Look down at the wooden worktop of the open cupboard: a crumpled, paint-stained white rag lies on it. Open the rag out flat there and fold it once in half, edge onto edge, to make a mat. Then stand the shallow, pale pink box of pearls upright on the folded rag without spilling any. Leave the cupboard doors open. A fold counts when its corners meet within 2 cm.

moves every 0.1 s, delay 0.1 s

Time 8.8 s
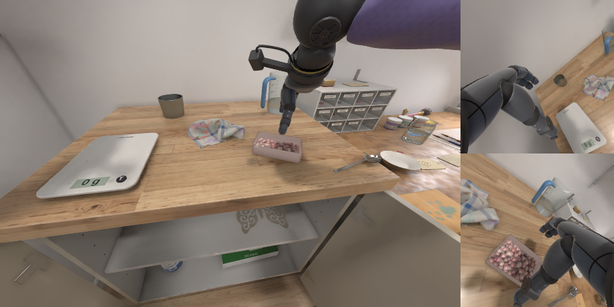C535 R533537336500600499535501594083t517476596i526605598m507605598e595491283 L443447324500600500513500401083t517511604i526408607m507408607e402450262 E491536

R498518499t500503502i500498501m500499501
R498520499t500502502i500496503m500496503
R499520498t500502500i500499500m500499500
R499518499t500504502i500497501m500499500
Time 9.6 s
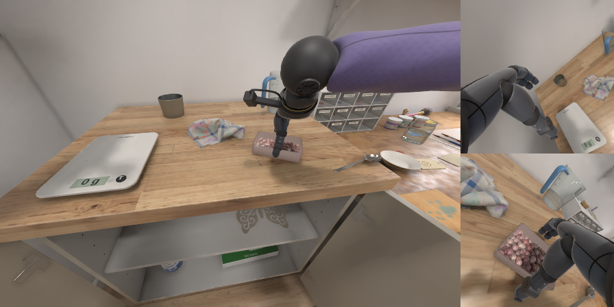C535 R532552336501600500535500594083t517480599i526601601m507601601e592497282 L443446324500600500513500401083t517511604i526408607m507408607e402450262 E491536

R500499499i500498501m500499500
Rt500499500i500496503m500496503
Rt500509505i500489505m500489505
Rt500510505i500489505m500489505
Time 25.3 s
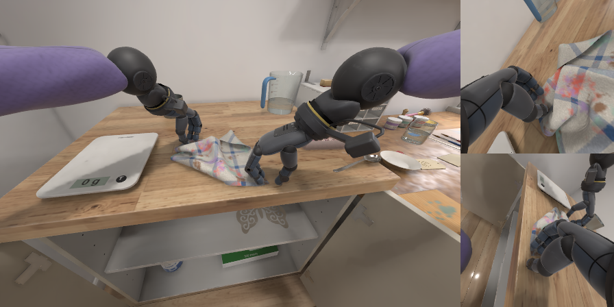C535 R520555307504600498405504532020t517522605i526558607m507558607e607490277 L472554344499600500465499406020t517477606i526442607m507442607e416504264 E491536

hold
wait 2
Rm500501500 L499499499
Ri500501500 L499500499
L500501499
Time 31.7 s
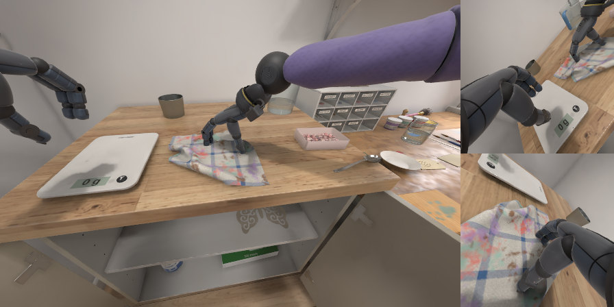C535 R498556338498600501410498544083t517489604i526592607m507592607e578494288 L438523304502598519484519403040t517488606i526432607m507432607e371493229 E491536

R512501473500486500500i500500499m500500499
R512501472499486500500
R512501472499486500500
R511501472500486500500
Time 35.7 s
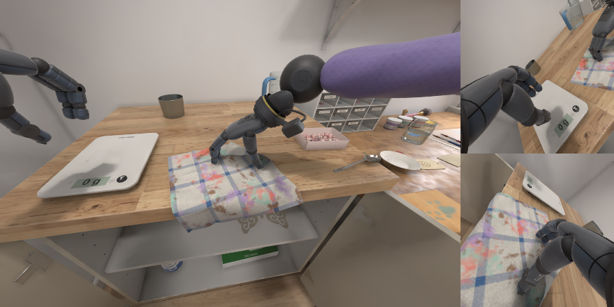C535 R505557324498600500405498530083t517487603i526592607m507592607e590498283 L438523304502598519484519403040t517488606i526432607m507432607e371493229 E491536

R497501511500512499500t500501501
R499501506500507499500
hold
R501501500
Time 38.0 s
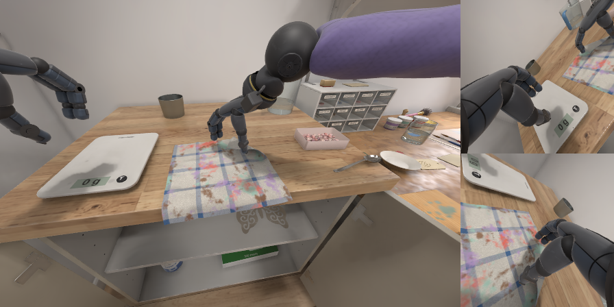C535 R501548330500600502429499571071t517500607i526586607m507586607e587495285 L438523304502598519484519403040t517488606i526432607m507432607e371493229 E491536

R499497500501519501500t500508500i500492500m500496500
R499497500501518500500t500494498i500498499e489502502
R498498500500518500500t499500500i500496500
R498499500500518500500t500512500i500489500m500494500
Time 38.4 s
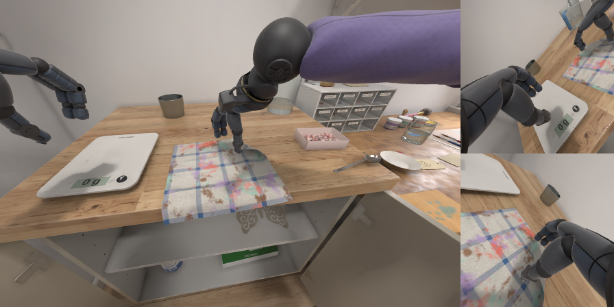C535 R500547331499600502452498588062t517504607i526581607m507581607e583497286 L438523304502598519484519403040t517488606i526432607m507432607e371493229 E491536

R499499501500518500500t500501500i500497500m500499500
R499498501500518500500t500510500i500491500m500496500
R499498500501518500500t500495499i500499500
R498499500501518499500t500497499i500497500m500497500
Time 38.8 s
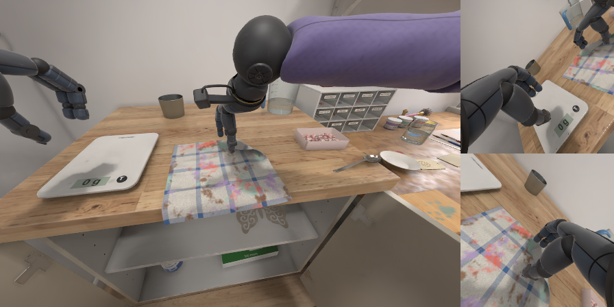C535 R499547332500600502478498597053t517508607i526577607m507577607e578499286 L438523304502598519484519403040t517488606i526432607m507432607e371493229 E491536

R498499500500518499500t500497499
R499499501500519500500i500496499m500496499e481501501
R499499501501518500500t500502500i500497500m500497500
R499498500501518500500t500503500i500496500m500496500
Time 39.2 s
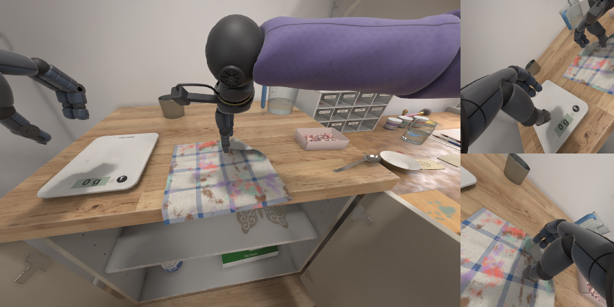C535 R499547332501600502506498600052t517506606i526573607m507573607e570501286 L438523304502598519484519403040t517488606i526432607m507432607e371493229 E491536

R499499500500518500500t500503500i500497500m500497500
R499499500500518500500t500503500i500496500m500496500
R498499500500518500500t500503500
R499499500501518500500t500503500i500495500m500495500
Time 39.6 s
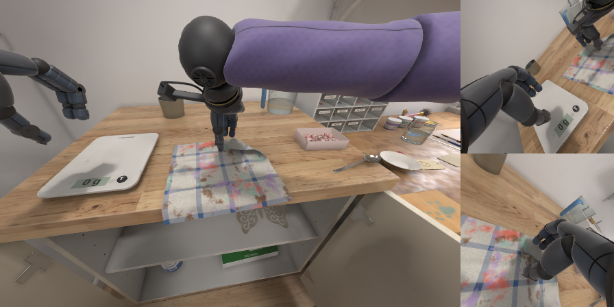C535 R498547333502600502533497594045t517509606i526569607m507569607e562502286 L438523304502598519484519403040t517488606i526432607m507432607e371493229 E491536

R499499501501518500500t500503500
R499499501501518500500t500504500i500495500m500495500e479498498
R499499500500518500500t500504500
R500499500500518500500t500504500i500496500m500496500
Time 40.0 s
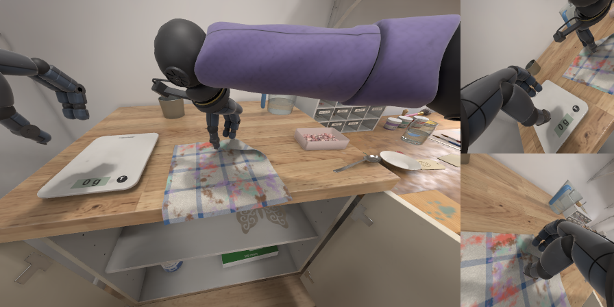C535 R497548333502600503557497582037t517512606i526564607m507564607e553502285 L438523304502598519484519403040t517488606i526432607m507432607e371493229 E491536

R500500500500518500500t500505500i500497500m500497500
R499503501501515500500t500505500e479493497
R496509503501510500500e481490498
R496513504500505500500t500510498i500492498m500495499e484493497
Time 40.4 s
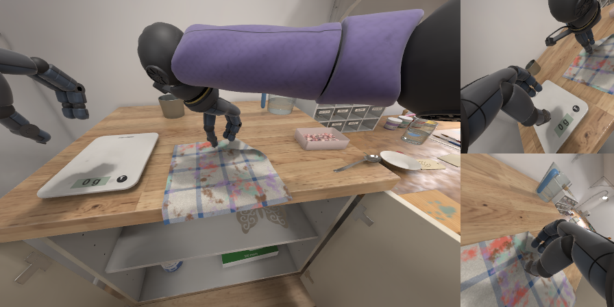C535 R496549334503600502576497564027t517517606i526560607m507560607e544501283 L438523304502598519484519403040t517488606i526432607m507432607e371493229 E491536

R498516502t500502500i500499500m500499500e489497497
R500512500e494498498
R501505499e498499499
Rt500499500
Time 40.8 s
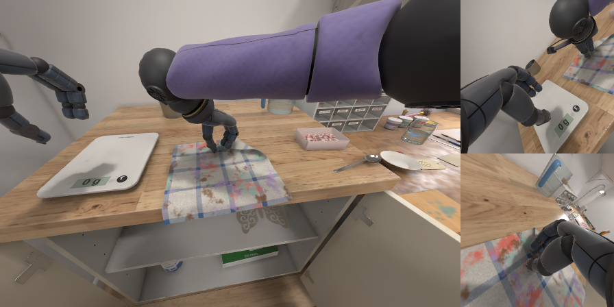C535 R495555335503600502579496561020t517522606i526558606m507558606e540499283 L438523304502598519484519403040t517488606i526432607m507432607e371493229 E491536

Ri500501500m500501500
hold
hold
hold
R502499499
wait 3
R501500498
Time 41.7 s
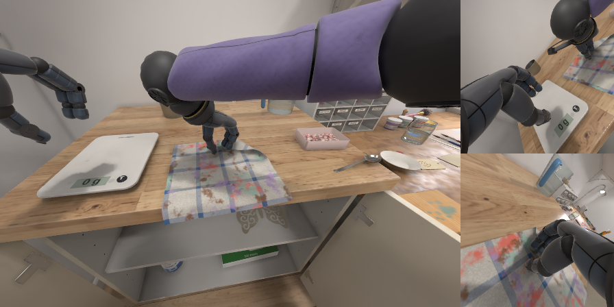C535 R495555335503600502579497561023t517521606i526560607m507560607e540499283 L438523304502598519484519403040t517488606i526432607m507432607e371493229 E491536

R499501496
R498501496
R499501497
R501502499t500495500i500504500m500504500
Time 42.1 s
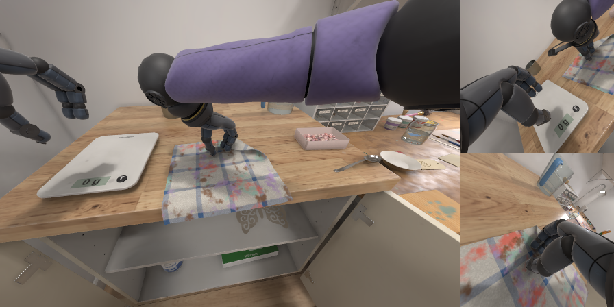C535 R494556334503600502579496561023t517521606i526560607m507560607e539499282 L438523304502598519484519403040t517488606i526432607m507432607e371493229 E491536

R504502501t500494500
R505502502t500489500i500507500m500507500
R506502502t500489500
R506502502t501485500i500508500m500508500
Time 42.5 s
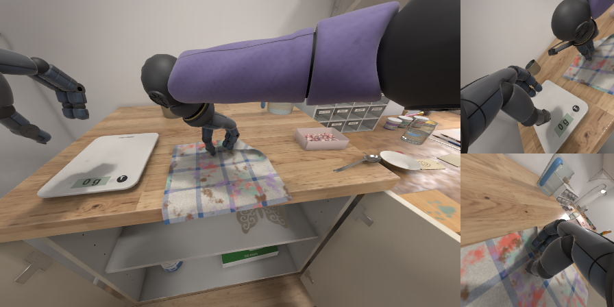C535 R495556335503600502579497561033t516517605i526565607m507565607e540500283 L438523304502598519484519403040t517488606i526432607m507432607e371493229 E491536

R506502502t501486500
R506502502t501484499i500508500m500508500
R506502502t501487499i500506500m500506500
R505502502t501487498i500508500m500508500
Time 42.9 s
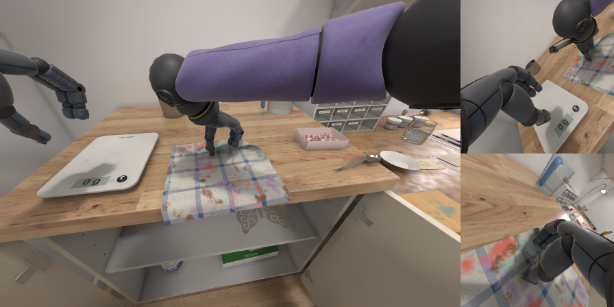C535 R497556337503600502579497561056t517502605i526573607m507573607e541499283 L438523304502598519484519403040t517488606i526432607m507432607e371493229 E491536

R505501502t501491499
R506501502t501490499i500508500m500508500
R506501502t500497500i500493500m500496500
R506501502
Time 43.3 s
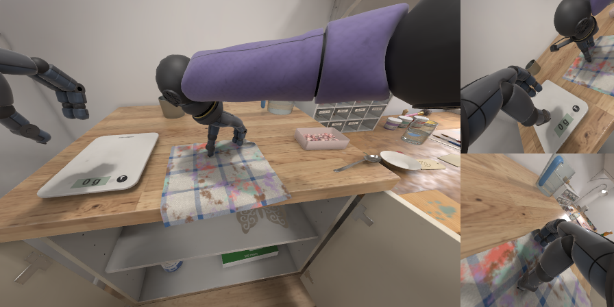C535 R499557338503600502579497561076t517490604i526581607m507581607e542500284 L438523304502598519484519403040t517488606i526432607m507432607e371493229 E491536

R506501502t500503501i500497500m500499500
R506501502t500500501i500512500m500513500
R506501502i500517500m500517500
R507502503t500499500i500519497m500519497
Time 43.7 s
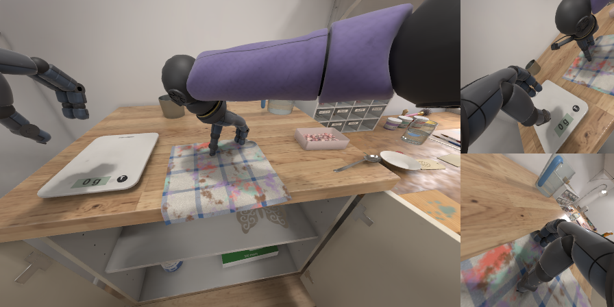C535 R501557340503600502579497561078t517488604i526582607m507582607e544499284 L438523304502598519484519403040t517488606i526432607m507432607e371493229 E491536

R507501503t500496498i500517495m500517495
R507501502t500498499m500510496
R506501502t500494496i500506497m500506497
R506501503t500494495i500505495m500505495
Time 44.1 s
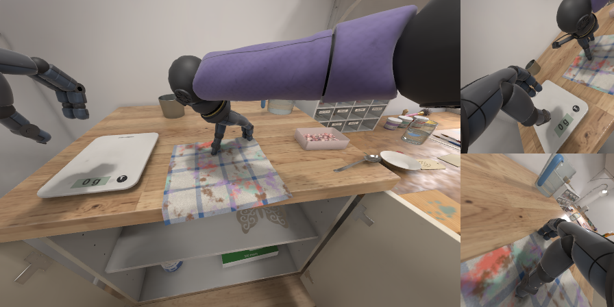C535 R503557341503600501579497561083t517483601i526600603m507600603e545500284 L438523304502598519484519403040t517488606i526432607m507432607e371493229 E491536

R506501503t498492493i500504496m500504496
R505500502t500494493
Rt500498498
Rt501502501
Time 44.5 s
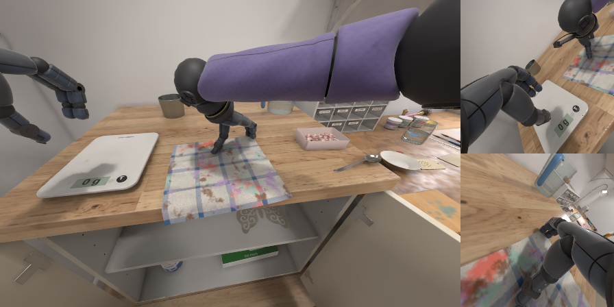C535 R504558342503600502579497561083t516474594i526605599m507605599e546500284 L438523304502598519484519403040t517488606i526432607m507432607e371493229 E491536

Rt501503503
hold
R501499499500500501500
R501500499t500499499i500499500
R502502499500500501500t500506503i500493503m500496502
Rt500512506i500488504m500493503
R503501499500501501500t500516508i500486505m500493503
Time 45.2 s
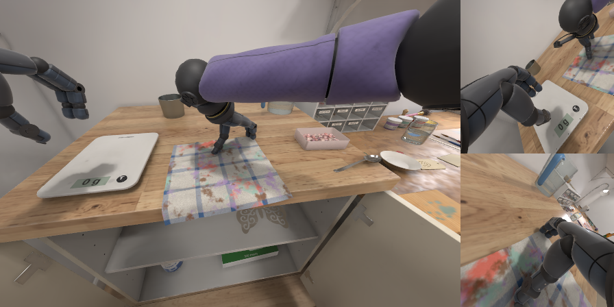C535 R504559343502600502579497561083t517476596i526604599m507604599e546500284 L438523304502598519484519403040t517488606i526432607m507432607e371493229 E491536

R506502500500503500500t500513506i500489503
R508503501500504500500t500508504i500495502
R509503502500505499500t500504502i500498501m500502500
R509503501t501502501i500500501
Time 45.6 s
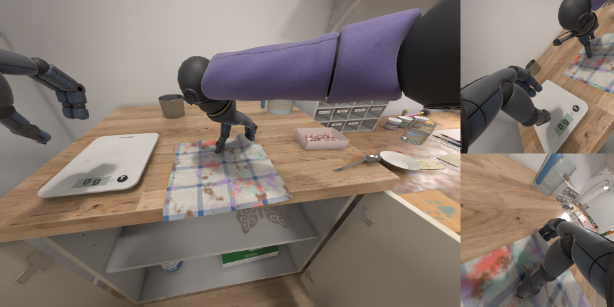C535 R505558343500600501581499559083t516484601i526595602m507595602e547500285 L438523304502598519484519403040t517488606i526432607m507432607e371493229 E491536

R506503500501502499500t501501500i500501501m500503500
hold
Rm500501501
Rt500501500
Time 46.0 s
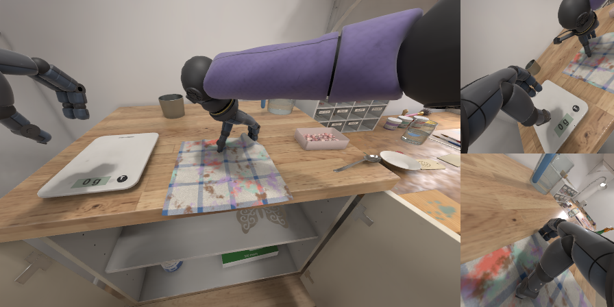C535 R507558344501600502583498556083t516483600i526597603m507597603e547500285 L438523304502598519484519403040t517488606i526432607m507432607e371493229 E491536

hold
Rt501500500i500500501
R504503499t501499500i500502499m500502499
R506504500t500496498i500506496m500506496
R506504501t500495497i500507495m500507495
R505504501t500494495i500509494m500509494
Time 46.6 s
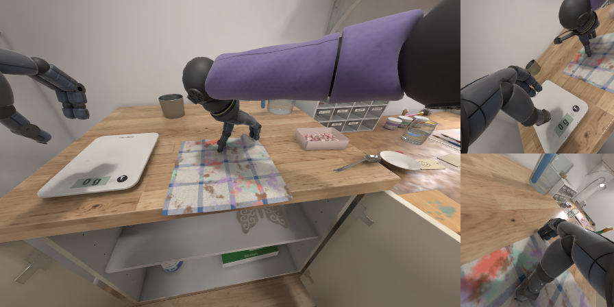C535 R508558344501600502583498556083t517479599i526600601m507600601e547500285 L438523304502598519484519403040t517488606i526432607m507432607e371493229 E491536

R504504500t499494495i500506496m500506496
R503503499t500496495i500503498m500503498
R503500499
R502495499
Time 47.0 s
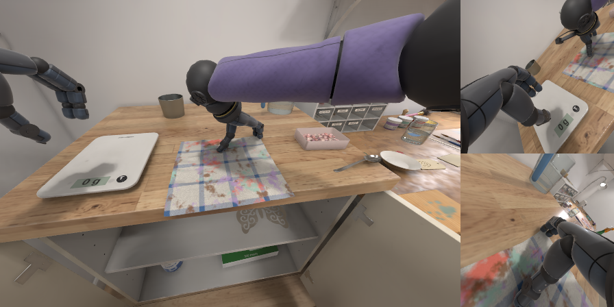C535 R509559345501600502583498556083t516472593i526607597m507607597e547500285 L438523304502598519484519403040t517488606i526432607m507432607e371493229 E491536

R502487499t501506504i500495502m500497501
R503479496t501515510i500487505m500493503
R506473490t501499501i500501500m500501500
R508475487500497500500t500499500i500500501m500500501
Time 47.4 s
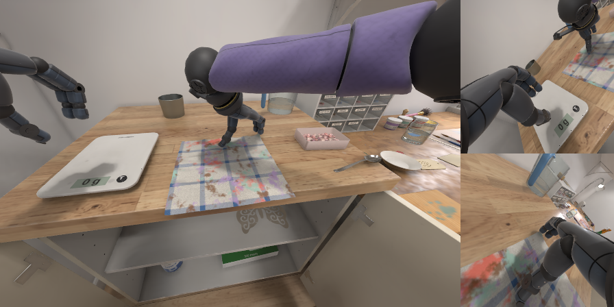C535 R510553344502600502583497556083t517480598i526602599m507602599e550499286 L438523304502598519484519403040t517488606i526432607m507432607e371493229 E491536

R507484488502491499500t500497499
R506492488504486497500i500497503m500497503
R506495487505484497500i500496503m500496503e524497503
R507494486505483497500t500508505i500496503m500496503
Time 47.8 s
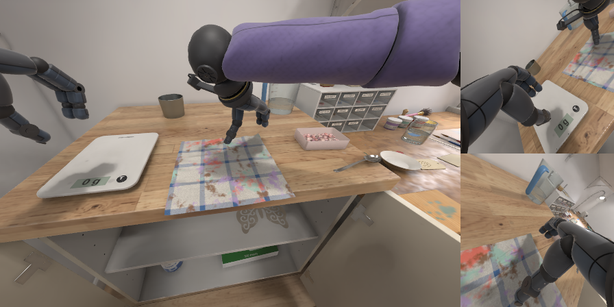C535 R512547339503600506576494565083t517477597i526603599m507603599e560498287 L438523304502598519484519403040t517488606i526432607m507432607e371493229 E491536

R510493483505483497500t500508505i500495503m500495503
R511492480505482497500t500510505i500490505m500490505
R511492480505482498500t500507504i500495503m500495503
R511492480505483498500t500506503i500490503m500490503 L504500498501500500500
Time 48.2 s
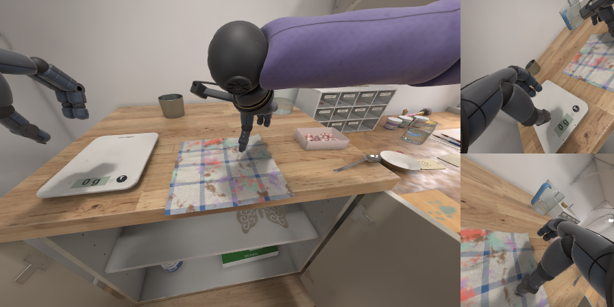C535 R515544333505599515555485582083t517485602i526597604m507597604e573496288 L438523304502598519484519403040t517488606i526432607m507432607e371493229 E491536

R511492480505483497500t500504502i500496501m500496501 L510503495503500499500
R510492480505482497500t500509502i500494501m500494501e526490497 L517507492505499499500
R511492479505483497500t500513503i500493502m500497501 L525512489507499499500
R510492480505483497500t500503500i500496500m500496500 L532515487508499499500
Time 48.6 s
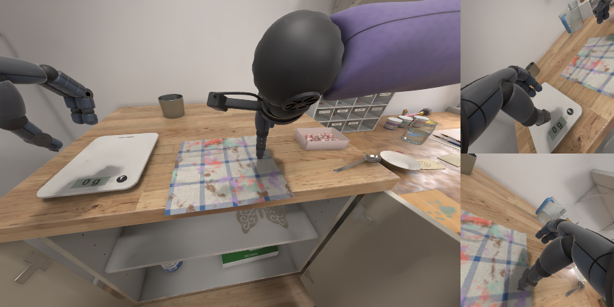C535 R519541323503597525528475593080t517493605i526588606m507588606e585494286 L443525302503597524485524404040t517488606i526432607m507432607e372496229 E491536

R509494483505483497500t500502500i500495500m500495500 L535517485509499499500
R508496484505483498500t500506499i500489499m500489499 L535516485510498499500
R507497483505484498500i500490500m500490500 L535517485510498499500
R507500479506485499500i500494500m500494500 L535516485510499499500e525531505
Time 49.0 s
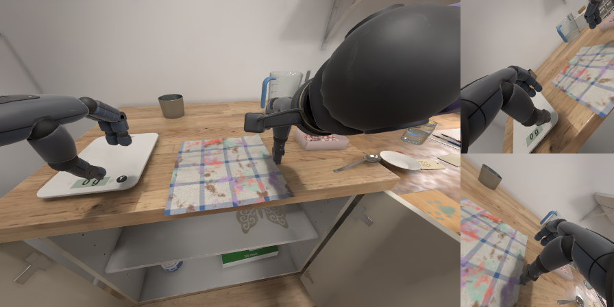C535 R523539316500594533502467594063t517501607i526579606m507579606e596491283 L458533296505593537488538408040t517488606i526432607m507432607e380509232 E491536

R506506472507486500500t500505498i500495500m500495500e518503490 L533517487510498499500e527530504
R505512467508486501500t500503500i500495500m500495500e516509489 L532518490509497499500e530530503
R503516466509486502500t500504500i500495500m500495500e515513487 L531519492506497499500e531527503
R502515469509487503500t500505500i500495500m500495500e513514487 L527517494504497500500
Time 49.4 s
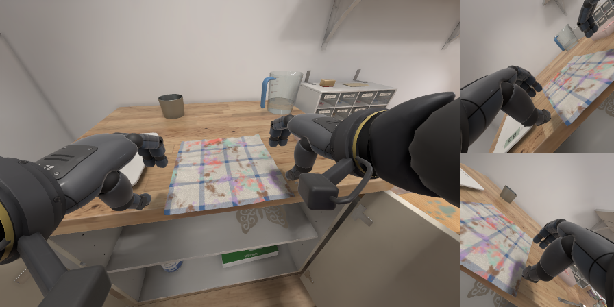C535 R524542304492590543482456588050t517507606i526573607m507573607e604492279 L472541291505587549492550413040t517488606i526432607m507432607e391522233 E491536

R501511476507489502500t500504500i500496500m500496500e510510490 L519512497
R501507485504493501500t500504500e506506494 L511507498501499500500
R500503493t500509499i500493499m500496499 L505503499501499500500
Rt500501500i500499500m500499500
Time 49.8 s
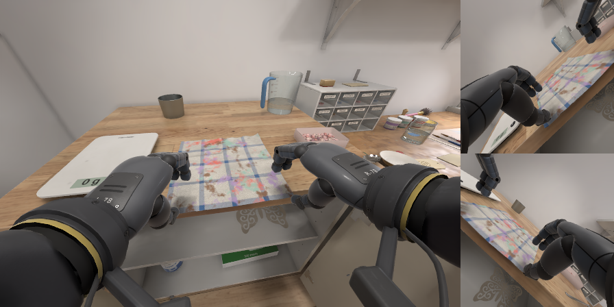C535 R525547296483586549471448581041t517512606i526568607m507568607e608497275 L479546290503585552495552415040t517488606i526432607m507432607e401529234 E491536

hold
Ri500502500m500502500
hold
Ri500501500m500501500
R498499500501500500500 L498499499
hold
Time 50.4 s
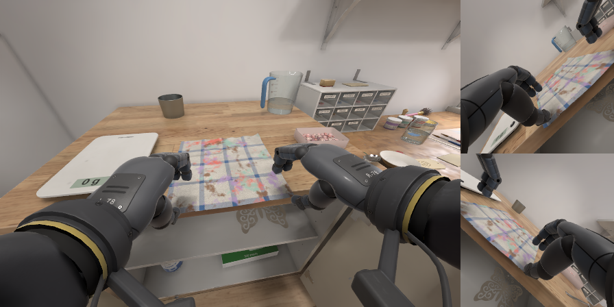C535 R525547296483586549472448581040t517512606i526568606m507568606e608497274 L479546290503585552495552415040t517488606i526432607m507432607e401530234 E491536

hold
hold
R499508500 L500509498
R499518500500500501500 L500519497
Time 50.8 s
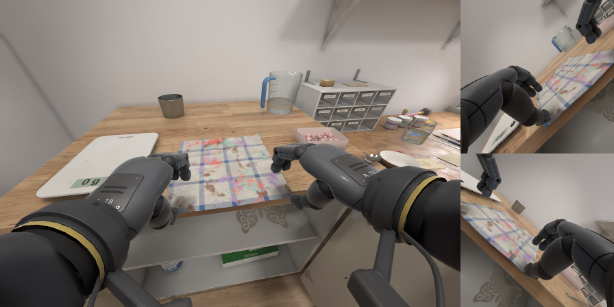C535 R524547296483585550472448580040t517512606i526568606m507568606e607497275 L479546290503585552495552415040t517488606i526432607m507432607e401530234 E491536

R499521499 L500522498
R500519499e496507499 L500520499
R499515500 L500516500
R498511502t500501500 L500511502t500499500i500501500m500501500
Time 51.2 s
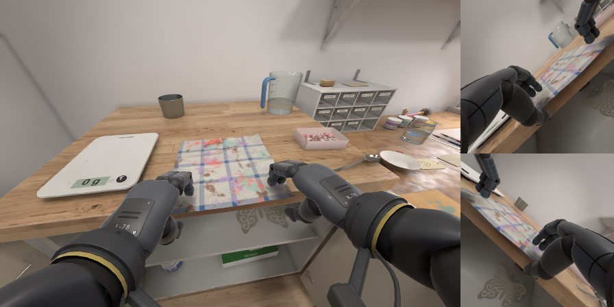C535 R524556296483585549472448580040t517512606i526568606m507568606e606502274 L479556290503585552495552415040t517488606i526432607m507432607e401532231 E491536

R498506504t501510499i500494499m500497500 L500506505t500491499i500506499m500504499
R498502507t500505500i500495500m500495500 L500501507t500495500i500505500m500505500
R497499508t500504500i500495500m500495500 L500499508t500492499i500506499m500503499
R497498507t500507499i500494499 L500499507t501483496i500512497m500507499
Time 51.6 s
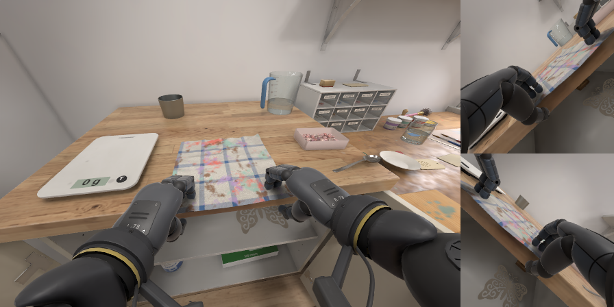C535 R523559299483585549472448580031t517518605i526564606m507564606e605503274 L479558293503585552495553415031t517482605i526436606m507436606e402532231 E491536

R498498505t500503500i500496500m500496500 L500498505t500499500i500502500m500501500e500496507
R499497502t500509498i500493498m500497499 L501497502t501491498i500509498m500504499
R499496500t500501500i500496500m500496500 L500496500t501490497i500511497m500505499
R500494499t500506499i500495499m500498500 L500494499t501488497
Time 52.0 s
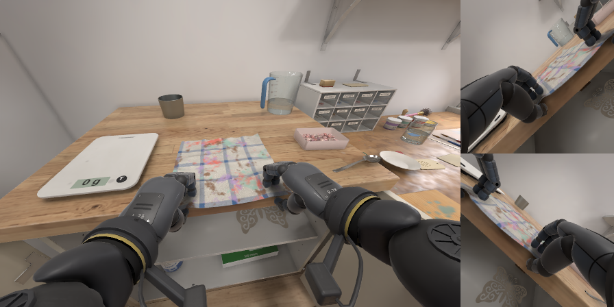C535 R522559301483585549472448580020t517524605i526559606m507559606e604502274 L479558295503585552495552415016t517474604i526442605m507442605e402531233 E491536

R500493499t501516495i500488496m500494499 L500493499t500494499i500506499m500502500
R500493499t500501501i500497501m500497501 L499492500t499499501i500501501m500498502
R500494499t499494501i500498501m500498501 L499493501t499502501i500499501
R500495501500500500500t499491502i500499502m500499502 L499495501t499501501i500500501m500498502
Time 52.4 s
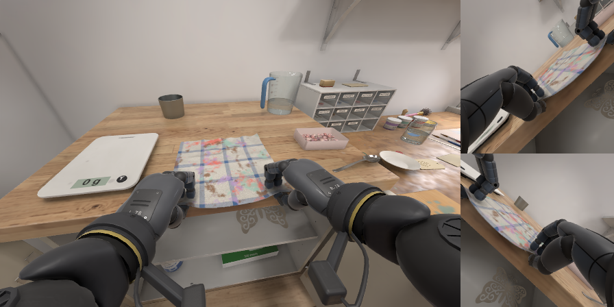C535 R522556301483585549472448580009t518529604i526553605m507553605e604502275 L479556295503585552495552415008t518470604i526447605m507447605e402531233 E491536

Rt500503499i500497499m500499500 Lt500498500i500502500m500500501
Rt501508499 Lt500496499i500504499m500501500
Rt500501500i500499500m500499500 Li500504499m500501500
Rt500503499i500497499m500499500 Lt500497499i500502499
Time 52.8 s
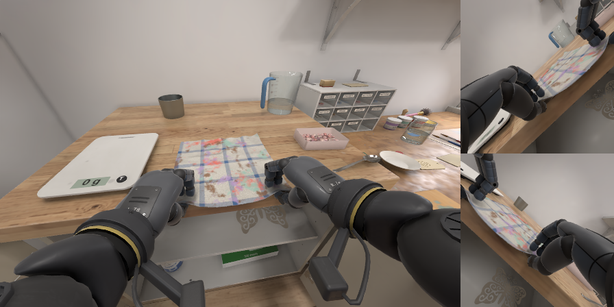C535 R522556301482585549472448581008t517528604i526552606m507552606e605501275 L479555295503585552495552415008t518471604i526448605m507448605e402531233 E491536

Rt500503499i500496499m500498500 Lt500498500i500502500
R500499499t500505499i500495499
R500498498t500505499i500495499m500498500 L500498499
Rt500502500i500498499m500500501 Lt500497500m500500501
Lt500497499
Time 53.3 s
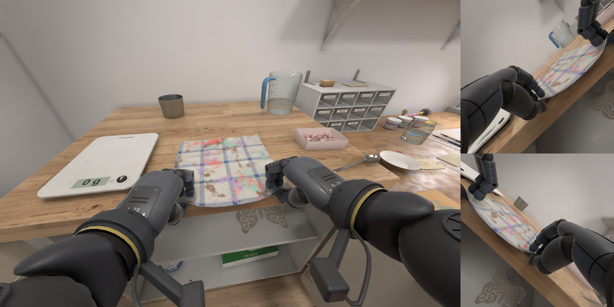C535 R522556301483585549472448581002t517530604i526548605m507548605e605501275 L479555295503585552495552415006t518470605i526449605m507449605e402531233 E491536

Rt500502500i500499500m500501501 Li500502499
Ri500498500 Lt500496499i500503499m500501500
hold
R500499499m500499500
Rt500503499i500497499
Lt500496499
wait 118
R500497499 L500497499
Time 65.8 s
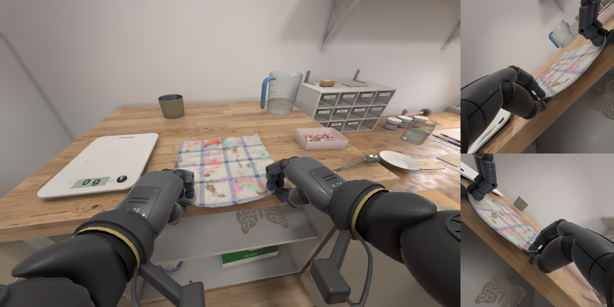C535 R522556300483585549472448581000t517531604i526546605m507546605e605501275 L479555294503585552495552415003t518469605i526451605m507451605e402531233 E491536

R500495499 L500495500
R500495499 L499495500
R499496499t500503499i500498499 L500496499t500497499i500502499m500500501
R499497499t500504499i500497499m500499500 L500497499t500497499i500503499m500501500
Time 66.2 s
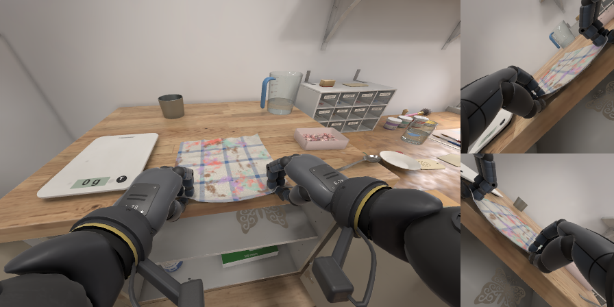C535 R522554300483585549472448581000t517532604i526546605m507546605e605501274 L479554295503585552495552415000t518466604i526451605m507451605e402530233 E491536

Rt500505499 Lt500497499i500504499
Rt500506499i500496498 Lt500496499m500501500
Rt501507498i500495497m500498499 Lt500495499i500504499
Rt501508497i500494497 Lt500494498i500505498m500501500
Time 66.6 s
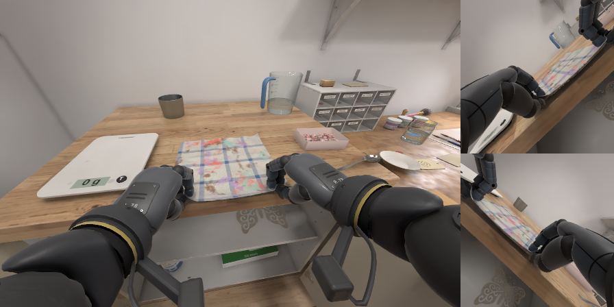C535 R522554300483585549472448581000t517534604i526546605m507546605e605500275 L479553295503585552495552415000t518465604i526452605m507452605e402530234 E491536

Rt501508497i500493497m500497499 Lt500493497i500506497m500502499
Rt501509497i500492497 Lt501492497i500507497m500503499
Rt501510497m500496499 Lt501491497i500508497
Rt501511496i500491496 Lt501490496m500503499
Rt502513495i500490495m500495498 Lt501489496i500509496m500504499
R500494501498500499500t502514495i500489495 L499495501498500500500t501488495m500504498
R499487504495500498500t502515494i500489494m500494498 L499487504493500500500i500509495
R499479509491500496500t502516493i500488493m500494497 L499478509489500501500i500510495m500504498
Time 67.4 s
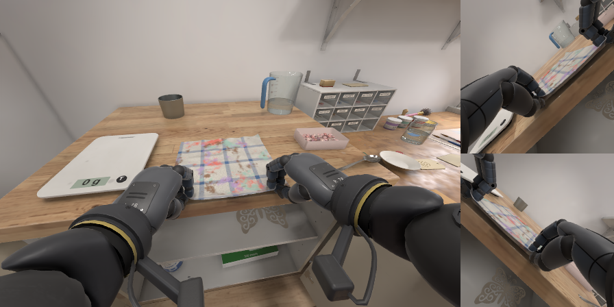C535 R522553301483586548472449581000t517534604i526545606m507545606e605500275 L479553295503586551495551414000t518464604i526453605m507453605e402530234 E491536

R498472513487500494500t502517493i500487493m500493497e501467511 L499472514485500501500
R497469516484500494500t502518492e498461512 L498471518483500501500
R497472519483500493500t502519491i500486492e495461511 L497474520483500501500
R497476522483500493500t502520491i500485492m500492497 L497477523482500501500
